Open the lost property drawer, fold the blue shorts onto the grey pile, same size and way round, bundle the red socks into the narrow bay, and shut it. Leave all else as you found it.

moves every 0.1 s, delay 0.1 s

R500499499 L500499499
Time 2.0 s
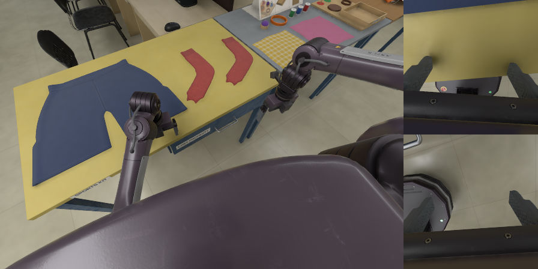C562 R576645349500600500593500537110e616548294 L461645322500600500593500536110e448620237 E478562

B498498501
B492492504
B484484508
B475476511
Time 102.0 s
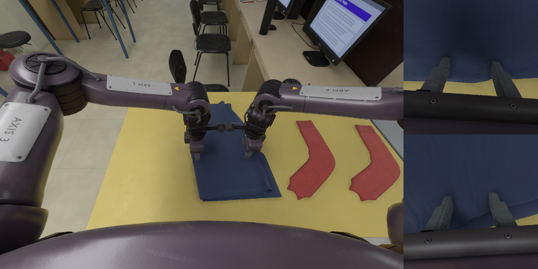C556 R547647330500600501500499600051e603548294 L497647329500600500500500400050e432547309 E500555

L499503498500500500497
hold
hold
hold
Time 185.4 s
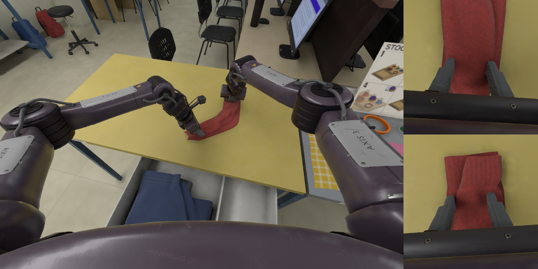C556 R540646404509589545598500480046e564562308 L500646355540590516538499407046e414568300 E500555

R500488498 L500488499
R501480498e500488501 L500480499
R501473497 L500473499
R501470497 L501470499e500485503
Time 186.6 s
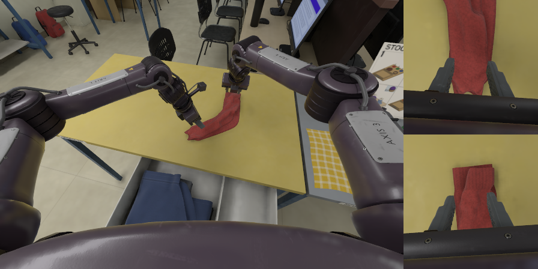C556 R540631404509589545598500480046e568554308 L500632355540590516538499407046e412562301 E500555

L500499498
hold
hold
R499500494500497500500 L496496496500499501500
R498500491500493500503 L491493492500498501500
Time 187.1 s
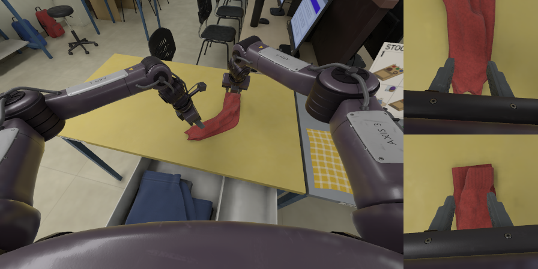C556 R540631404509589545598500481046e570553308 L500631355540591516538499408046e411561301 E500555

R497500489500491500500 L488491491500497501500
R496500487500490500500 L487490490500497501500
R495501487500489500500 L485490490500497501500
R495501486499488500505 L483490489500497501500
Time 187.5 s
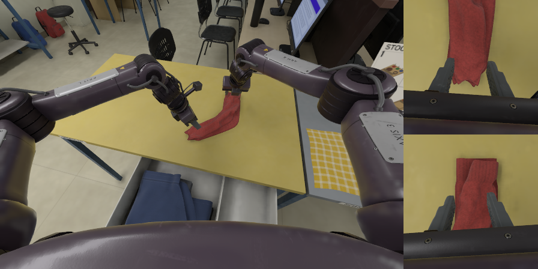C556 R538632399503589546600500495049e578553306 L494628351537591517542500409046e405560298 E500555

R495502485499487499500 L481490488499496502500
R495501485500486499500 L479490487499496502500
R494501484499486500500 L475490487500496501500
R494501483499486500503 L471490486500496501500
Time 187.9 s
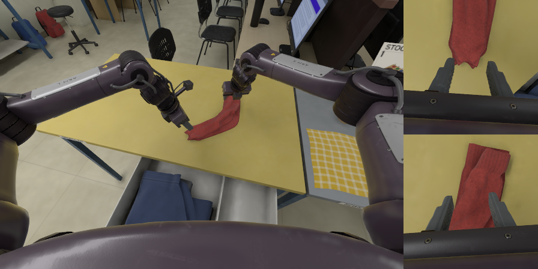C556 R536633393494589545599499515051e585552304 L485623346534592519547500412046e397558293 E500555

R494502482499485500500e511497496 L467491485499496502500e480492483
R495502482499485500500e511496495 L464492485499495502500
R494501484500485500500 L460493484499494501500
R494501483499485500503 L456493484499493500500
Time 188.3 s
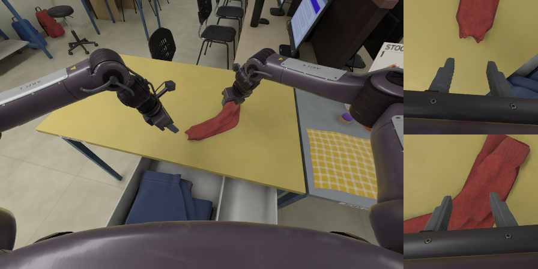C556 R533634386485590541593499537054e591551301 L470620340531593521554501416046e386555282 E500555

R494501483499486500500 L454494484499493501500
R494501484499486500500 L453495484499494501500
R496502485499487500500 L453496484499494501500
R496502485500488500503 L453496484500494501500
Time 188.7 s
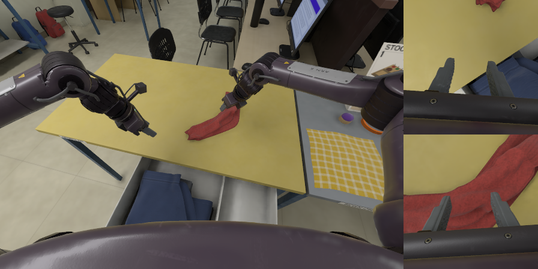C556 R531635380476590536582499557057e594551299 L449617334528593522562500422046e376553265 E500555

R497501486500489500500 L455496485500494501500
R497501487499489500500 L457496486499494500500
R497501489499490500500 L460497487499495500500
R498501491500493500500 L465498489500496501500
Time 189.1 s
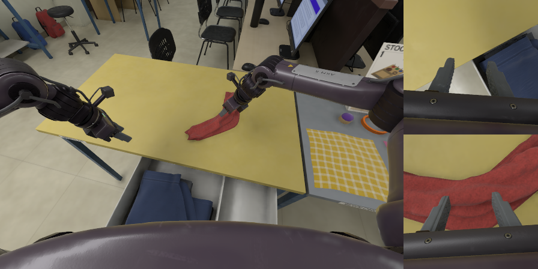C556 R529636374471591531571499570060e596551298 L429616328525594524569500428046e370551248 E500555

R499499495500496500500 L480498493500497501500
R501499498
hold
hold
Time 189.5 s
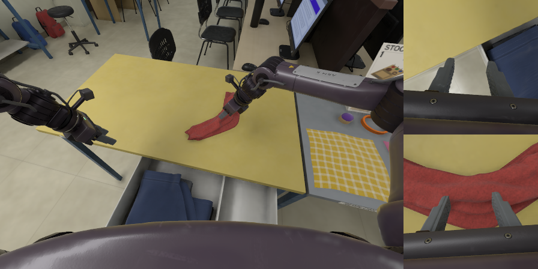C556 R528636373469591529567499574060e597550298 L421616326524594525572501430046e370550244 E500555

hold
L500499498
hold
R501499500
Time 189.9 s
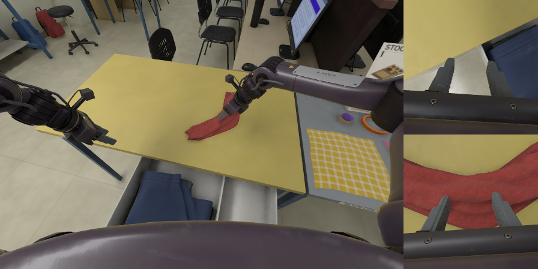C556 R528636372469591529567500574060e597550298 L421616326524594525572501430046e370550243 E500555

hold
hold
hold
R501501499e497498502
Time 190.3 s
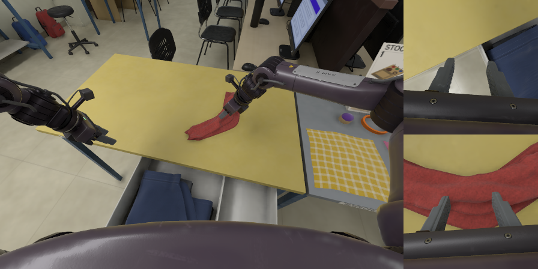C556 R528636373469591529568500574060e597550298 L421616326524594525572501430046e370550243 E500555

R501504499
R500505499
R500506499
R501507499
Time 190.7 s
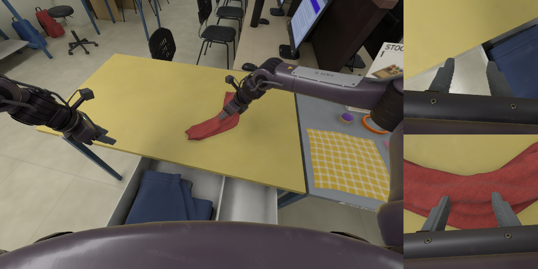C556 R528638373469591529568500574060e596551299 L421615326524594525572501430046e370550243 E500555

R501508499
R501509499
R501509499
R500508499
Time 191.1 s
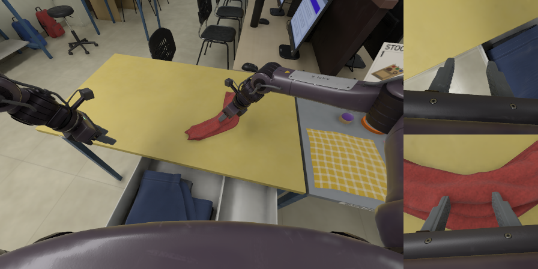C556 R528642373469591529567500574060e595553299 L421615326524594525572501430046e370550243 E500555

R500507499
R501507499
R501507499
R501506499
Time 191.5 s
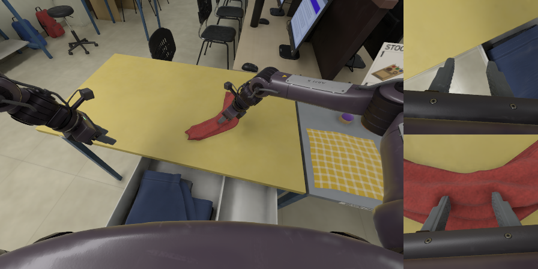C556 R528645373469591529568500574060e595555299 L421615326524594525572501430046e370550243 E500555

R501504499
R501502499
hold
hold
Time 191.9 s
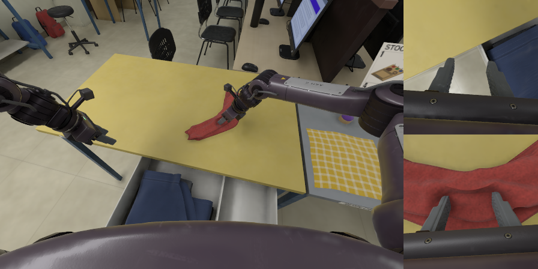C556 R528646373469591529568499574060e594555300 L421615326524594525572501430046e370550243 E500555

R501502499500500500494
R501503499500500500490
R501503499500500500490
R501503499500500500490
hold
R502503498499500500497
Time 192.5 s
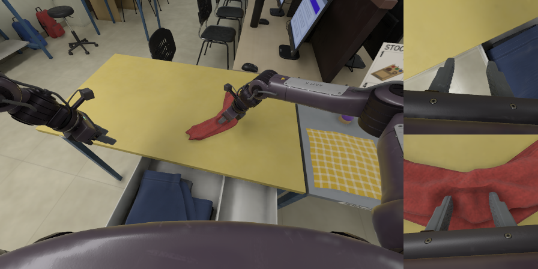C556 R528647374469590529568500574050e594555300 L421615326524594525572501430046e370550244 E500555

hold
R501503498500500500500
hold
hold
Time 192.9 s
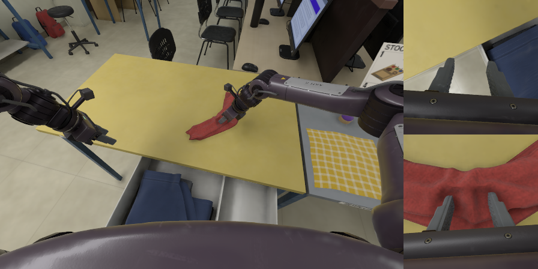C556 R528647373468590529568500574047e595555300 L421615326524594525572501430046e370550244 E500555

hold
R501503498500500500493
hold
hold
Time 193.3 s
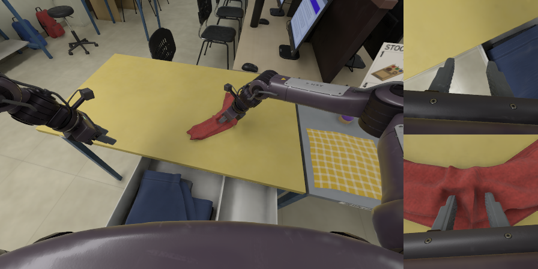C556 R528647373468590529568500574041e595555299 L421615326524594525572501430046e370550244 E500555

hold
R502503498499500499493
hold
hold
hold
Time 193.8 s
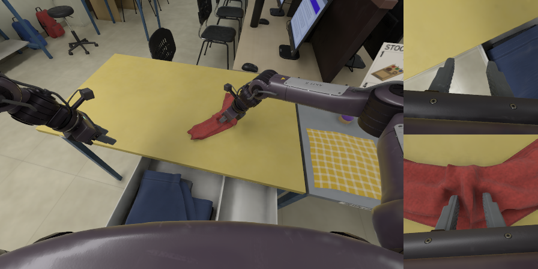C556 R528647373469591529567500574034e594555300 L421615326524594525572501430046e370550244 E500555

R502503498500500500493
hold
hold
hold
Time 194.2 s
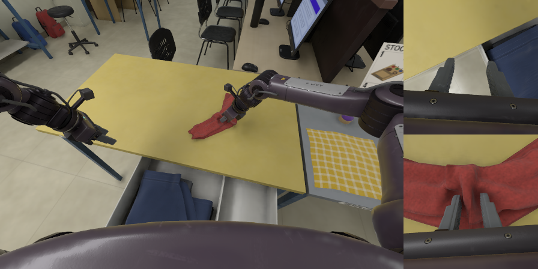C556 R528647373468590529567500574027e595555299 L421615326524594525572501430046e370550244 E500555

R501503498499500500493
hold
hold
hold
R501503498500500499493
